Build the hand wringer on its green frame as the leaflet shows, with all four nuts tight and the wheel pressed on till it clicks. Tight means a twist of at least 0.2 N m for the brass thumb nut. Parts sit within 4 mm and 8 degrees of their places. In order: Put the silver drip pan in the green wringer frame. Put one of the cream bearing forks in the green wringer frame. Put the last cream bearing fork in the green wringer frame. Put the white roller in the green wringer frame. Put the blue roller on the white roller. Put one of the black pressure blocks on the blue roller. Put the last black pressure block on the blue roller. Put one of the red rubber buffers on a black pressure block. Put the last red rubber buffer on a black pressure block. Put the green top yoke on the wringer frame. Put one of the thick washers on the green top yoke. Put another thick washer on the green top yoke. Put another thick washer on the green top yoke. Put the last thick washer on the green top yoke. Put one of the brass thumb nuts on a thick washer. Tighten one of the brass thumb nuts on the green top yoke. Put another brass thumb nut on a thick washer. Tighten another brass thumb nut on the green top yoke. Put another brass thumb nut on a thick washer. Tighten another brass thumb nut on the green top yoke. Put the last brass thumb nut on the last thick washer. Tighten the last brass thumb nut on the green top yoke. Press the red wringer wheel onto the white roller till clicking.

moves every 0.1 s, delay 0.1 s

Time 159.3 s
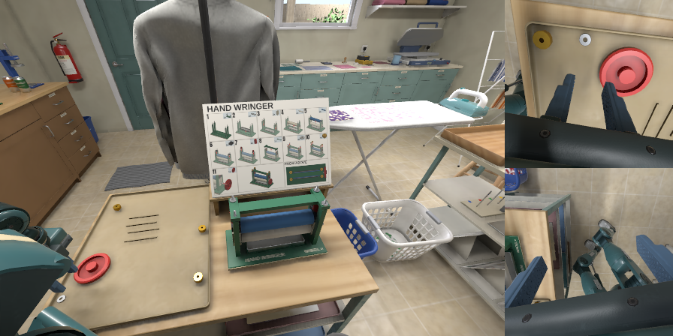C536 R596557271500600500542500409110e630526208 L386626307501600500495500600034e371533244 E521536

L482508494500493501500
L489505496499495501500
hold
hold
L500500500
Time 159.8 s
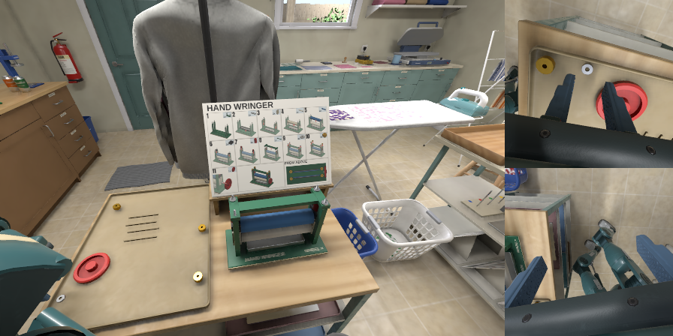C536 R596556271500600500542500409110e630526208 L377629304500600499481501598034e371533242 E521536

hold
L500502500
L500514499501500500500
L499526498
L499528498e498510513
L500523499
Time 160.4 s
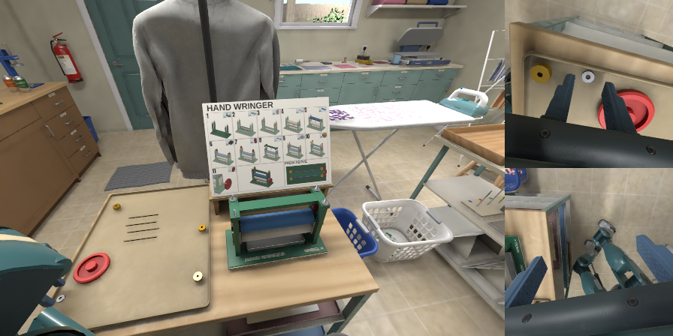C536 R596556271500600500542500409110e630526208 L377637303500600500481500598034e371534244 E521536

L501513500
hold
hold
L500500500500501500466
hold
